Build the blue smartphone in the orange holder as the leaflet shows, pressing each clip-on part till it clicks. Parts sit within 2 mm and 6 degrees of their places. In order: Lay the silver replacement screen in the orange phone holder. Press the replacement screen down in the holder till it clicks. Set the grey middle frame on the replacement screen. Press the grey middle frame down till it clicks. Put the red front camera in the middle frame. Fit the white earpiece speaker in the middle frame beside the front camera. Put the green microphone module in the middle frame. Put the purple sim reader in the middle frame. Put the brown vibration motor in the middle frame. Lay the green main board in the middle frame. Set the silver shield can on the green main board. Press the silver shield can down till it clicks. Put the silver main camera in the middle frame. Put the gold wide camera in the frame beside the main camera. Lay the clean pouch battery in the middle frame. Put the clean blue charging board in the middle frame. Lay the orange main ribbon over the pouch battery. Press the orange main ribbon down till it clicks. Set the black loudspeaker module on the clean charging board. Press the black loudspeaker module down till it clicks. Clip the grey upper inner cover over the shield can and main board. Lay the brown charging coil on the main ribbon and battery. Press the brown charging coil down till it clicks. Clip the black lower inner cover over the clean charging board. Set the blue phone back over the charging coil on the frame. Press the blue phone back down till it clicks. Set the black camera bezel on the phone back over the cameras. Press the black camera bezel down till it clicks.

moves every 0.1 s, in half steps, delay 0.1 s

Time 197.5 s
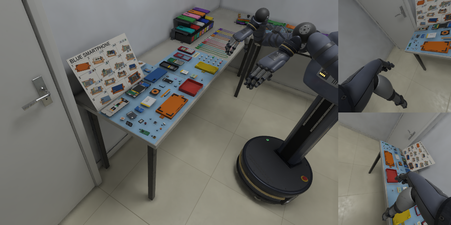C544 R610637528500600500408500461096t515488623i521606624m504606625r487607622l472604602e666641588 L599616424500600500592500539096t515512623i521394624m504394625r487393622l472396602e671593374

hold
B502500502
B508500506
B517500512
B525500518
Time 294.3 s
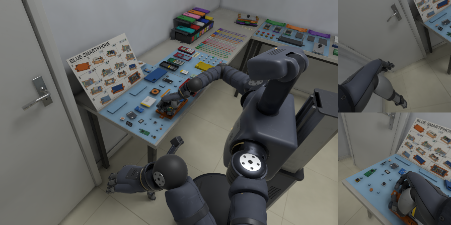C544 R506690441480593469407492536008t518531607i518563608m506543574r490540566l479539559e586664511 L483645319500600500593500462096t515512623i521394624m504394625r487393622l472396602e547635253

R482516434484560500500
R489526453490542498500
R494532473494526499500
R496532488498514500500e489516479
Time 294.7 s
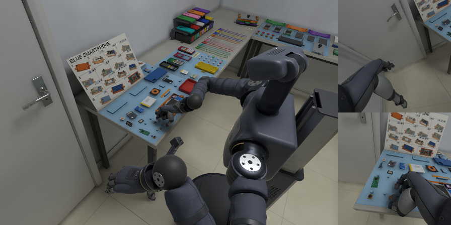C544 R501692427466589470432499573008t518531607i518563608m506543574r490540566l479539559e563676494 L483645318500600500593500462096t515512623i521394624m504394625r487393622l472396602e547635253

R499524496
R500514500
R500508502
R500504500
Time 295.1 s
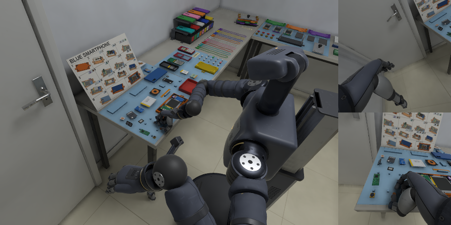C544 R501698425464589471437499577008t518531607i518563608m506543574r490540566l479539559e562678491 L483645318500600500593500462096t515512623i521394624m504394625r487393622l472396602e547635253

R500502500
hold
hold
hold
R500502500500492500500
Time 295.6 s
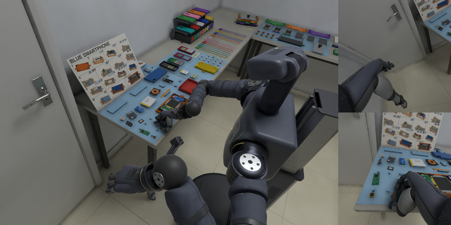C544 R501698425465589471436499577008t518531607i518563608m506543574r490540566l479539559e563679491 L483645318500600500593500462096t515512623i521394624m504394625r487393622l472396602e547635253

R500502500500486500500
R500504500
R500506500
R500506500
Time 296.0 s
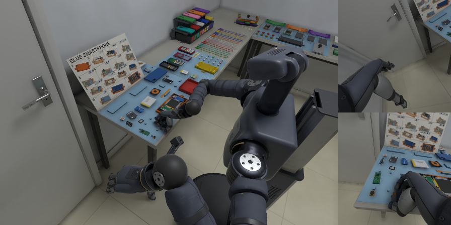C544 R501699425466589469432499573008t518531607i518563608m506543574r490540566l479539559e565678493 L483645319500600500593500462096t515512623i521394624m504394625r487393622l472396602e547635253

hold
R500502500
hold
hold
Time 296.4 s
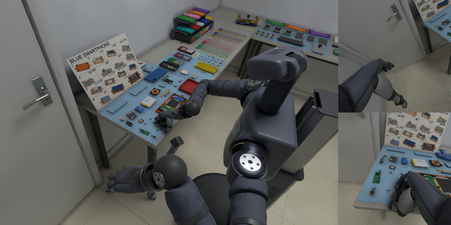C544 R501700425466589469432500573008t518531607i518563608m506543574r490540566l479539559e565679493 L483645318500600500593500462096t515512623i521394624m504394625r487393622l472396602e547635253

hold
Rt500505500i501495500
hold
Ri501495500
Rt500502500i500495500
Ri500495500
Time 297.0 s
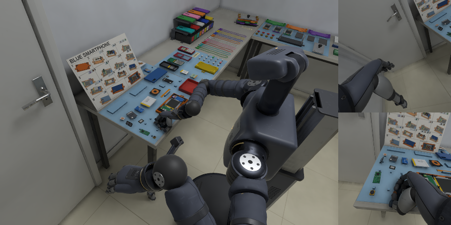C544 R501700425466589469432500573001t518535607i519559608m506543574r490540566l479539559e565679493 L483645318500600500593500462096t515512623i521394624m504394625r487393622l472396602e547635253

Rt500497500i500499500
Rt500500498i500498498m500500499r500500499l500500499
Rm500500497r500500497l500500498
Rt500503499i500497499l501500497
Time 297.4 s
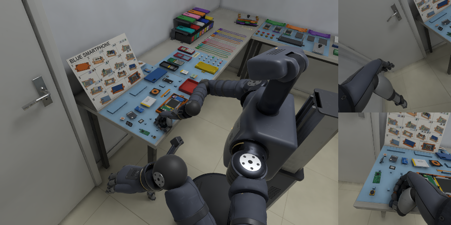C544 R501700425466589469432499573001t517534606i519556608m506543574r490540566l479539559e565679493 L483645318500600500593500462096t515512623i521394624m504394625r487393622l472396602e547635253

Rm500500497r500500497
Rm500500497r500500497l500501498
Rm500500497r500501498l500501498
Rm500500497r500501498
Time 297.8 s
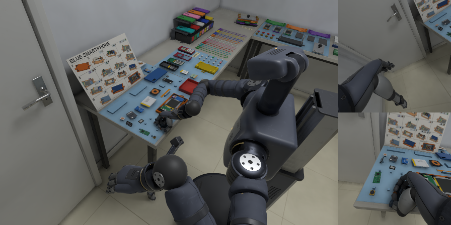C544 R501700425466589469432499573001t517534607i519556608m506544570r490540562l479540556e565679493 L483645318500600500593500462096t515512623i521394624m504394625r487393622l472396602e547635253

hold
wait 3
R500498500
R500494500
R500490500
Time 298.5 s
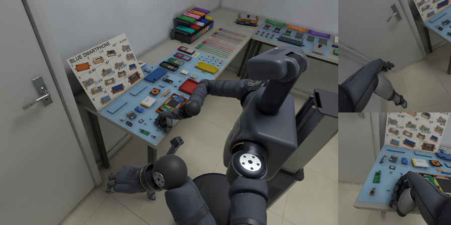C544 R501700425466589469432500573001t517534607i519556608m506544567r490541560l479540554e565679493 L483645318500600500593500462096t515512623i521394624m504394625r487393622l472396602e547635253

R500486502503498495500
R496478503508498489500
R488478504519500479500e451460481
R481486505531500465500e425424473
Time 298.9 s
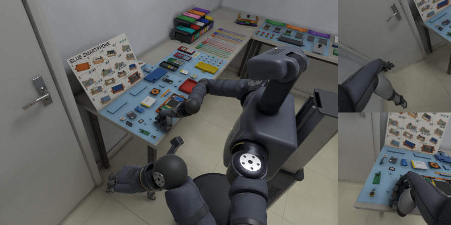C544 R501697426470591472431500573001t517534607i519556608m506544567r490541560l479540554e562676492 L483645319500600500593500462096t515512623i521394624m504394625r487393622l472396602e547635253

R473494508543500453500e409388459
R467496511554500441500e406370440
R468498513559500436500e412360414
R468502513561498434500e425368392 Le502500500
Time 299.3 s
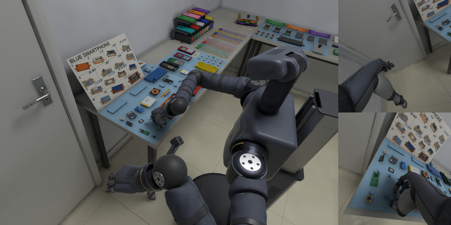C544 R496695429503600502431500573001t517534607i519556608m506544567r490541560l479540554e544655483 L483645319500600500593500462096t515512623i521394624m504394625r487393622l472396602e547635253

R470504515555500439500e443396381
R472508512549502448500e459438379
R477512512537500462500e472474399
R487514508525500476500e486498433
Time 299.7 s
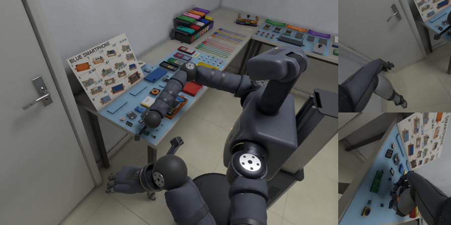C544 R491696433545579542431500573001t517534607i519556608m506544567r490541560l479540554e531633458 L483645318500600500593500462096t515512623i521394624m504394625r487393622l472396602e547635253

R493512505512500488500e492506463
R498510502505500495500
R500506502
R500504500
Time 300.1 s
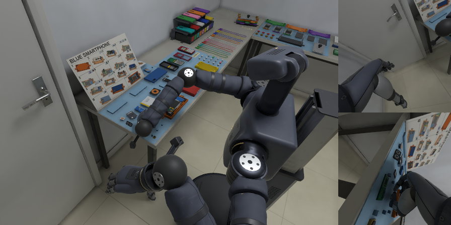C544 R490698434554567551432500573001t517534607i519556608m506544567r490541560l479540554e529633448 L483645318500600500593500462096t515512623i521394624m504394625r487393622l472396602e547635253

hold
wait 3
Rt500501499i500499499
Rt500499500i500499500
Rt500498500i500502500
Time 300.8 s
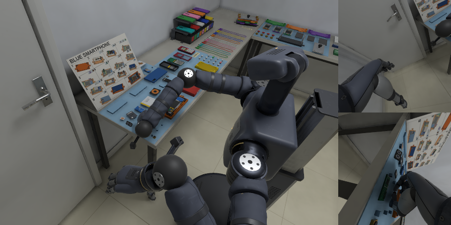C544 R490698434554567551432500573001t517534607i519556608m506544567r490541560l479540554e529633447 L483645318500600500593500462096t515512623i521394624m504394625r487393622l472396602e547635253

Rt500497500i500503500
Rt500495500i499508500m500500502r500500501l500500501
Rt500498500m500499503r500500502l500500502
Rm500500505r500501503
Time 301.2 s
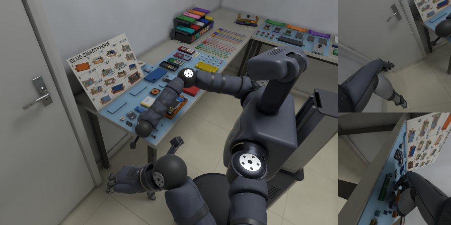C544 R490698434554567551432500573006t517531607i518559608m506544568r490541560l479540555e529633448 L483645318500600500593500462096t515512623i521394624m504394625r487393622l472396602e547635253

Rm500500505r500501503l500500502
Rm500500502r500500502
Rm500500502r500500502l500500502
R500496500
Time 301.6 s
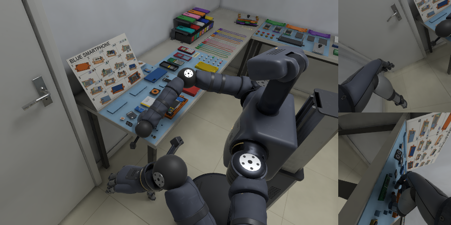C544 R490698434554567551432500573008t517530607i518564608m506543573r490541564l478540557e529633448 L483645318500600500593500462096t515512623i521394624m504394625r487393622l472396602e547635253

R500488500r500499501
R502480500496500503500r500499501l500499501
R502472502489500510500
R502472502479500521500l501499501e513486557
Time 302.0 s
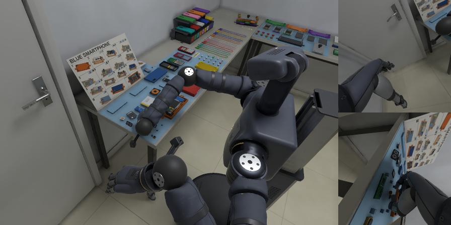C544 R490695434553569550431500573008t517530607i518564608m506543574r490540566l478540559e529632449 L483645318500600500593500462096t515512623i521394624m504394625r487393622l472396602e547635253

R503478504469500535500e522482580
R503488506457500547500e537460596
R503492506446500557500e551462611
R505494505441500564500
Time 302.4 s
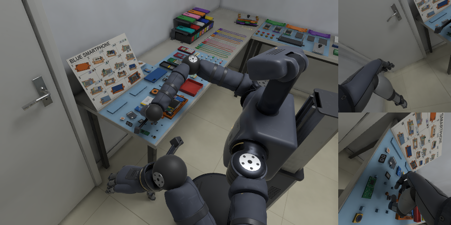C544 R489692434529592527431500573008t517530607i518564608m506543574r490540566l479539560e534626464 L483645318500600500593500462096t515512623i521394624m504394625r487393622l472396602e547635253

R507498505441500564500
R507504505444500559500e576550612
R507510505449500552500
R505514503462500540500
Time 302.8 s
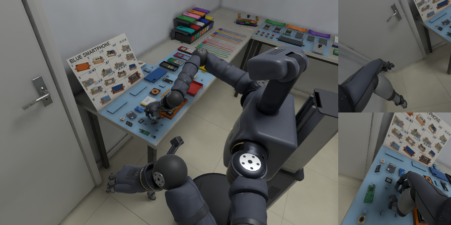C544 R488692434484597485431500573008t517530607i518564608m506543574r490540566l479539560e549629490 L483645319500600500593500462096t515512623i521394624m504394625r487393622l472396602e547635253

R502518502476500526500
R502518500486500514500
R500516500
R500510500
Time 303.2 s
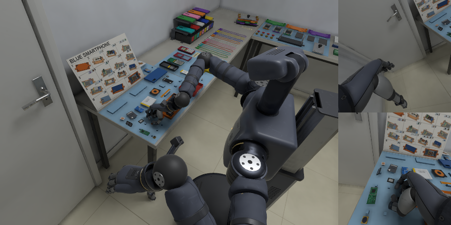C544 R488696433467589469431500572008t517530607i518564608m506543574r490540566l479539560e558639500 L483645318500600500593500462096t515512623i521394624m504394625r487393622l472396602e547635253

R500506500
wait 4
R500500500
hold
hold
R502502500500488502500
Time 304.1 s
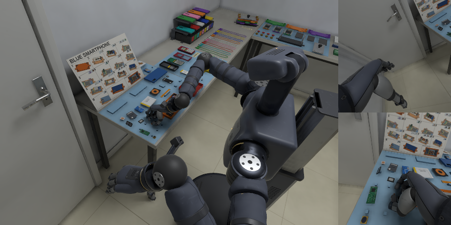C544 R488697433467589469431500573008t517530607i518564608m506543574r490540566l479539560e558640500 L483645318500600500593500462096t515512623i521394624m504394625r487393622l472396602e547635253

R506506497500476502500
R506510499500482500500e516494514
R502512502e505496503
R498510500e500506500
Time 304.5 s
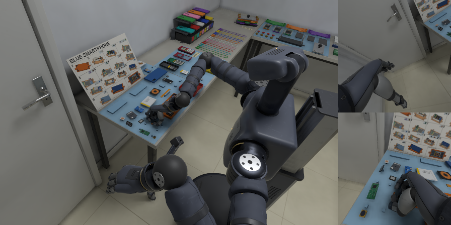C544 R489698433471589465423500564008t517530607i518564608m506543574r490540566l479539560e561640503 L483645319500600500593500462096t515512623i521394624m504394625r487393622l472396602e547635253

R500510498
R500506500
hold
hold
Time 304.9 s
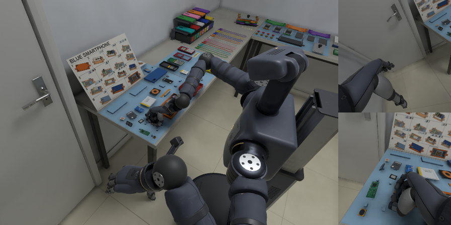C544 R489700433471589465423500564008t517530607i518564608m506543574r490540566l479539560e561641502 L483645318500600500593500462096t515512623i521394624m504394625r487393622l472396602e547635253

hold
Rt500505500i500494500
hold
Ri501494500
Rt500502500i501494500
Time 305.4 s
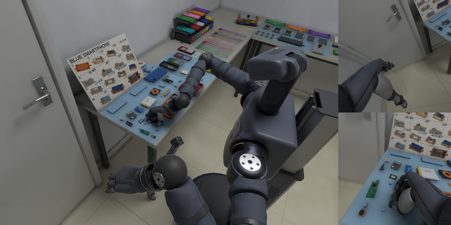C544 R489700433471589465423500564002t517534607i518559608m506543574r490540566l479539560e561641502 L483645318500600500593500462096t515512623i521394624m504394625r487393622l472396602e547635253

Ri501494500
Rt500498499i500498498
Rt501501498i501498497m500500498r500500498l500500498
Rm500500497r500500497
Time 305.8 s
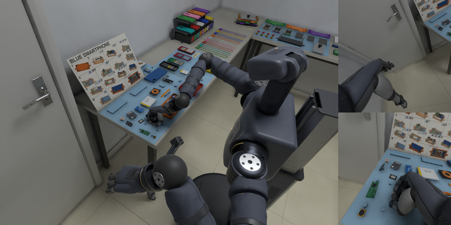C544 R489700433471589465423500564001t517533606i519555608m506543574r490540566l479539560e561641502 L483645318500600500593500462096t515512623i521394624m504394625r487393622l472396602e547635253

Rt500504498i500497499m500500497l500500497
Rt500503499m500500497r500500497
Rt500502499m500500497r500500497l501500498
Ri500498499m500500497l500501498
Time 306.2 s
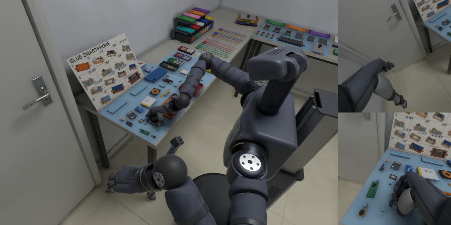C544 R489700433471589465423500564000t518535606i519556608m506543570r490540562l479539556e561641502 L483645318500600500593500462096t515512623i521394624m504394625r487393622l472396602e547635253

Rm500501498r499501498
hold
hold
R500502500
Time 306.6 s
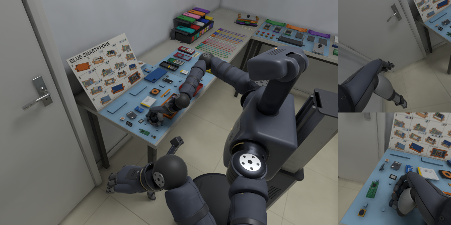C544 R489700433471589465423500564000t518535606i519556608m506544567r490541560l478540555e561641502 L483645318500600500593500462096t515512623i521394624m504394625r487393622l472396602e547635253

R500500500
R500498500
R500494500
R500492500
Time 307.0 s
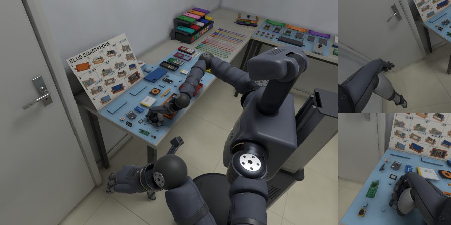C544 R489700433471589465423500564000t518535606i519556608m506544567r490541560l478540555e561641502 L483645318500600500593500462096t515512623i521394624m504394625r487393622l472396602e547635253

R500486500503500495500
R498480500512500488500
R496478501529500475500
R494484499547500461500e431436432
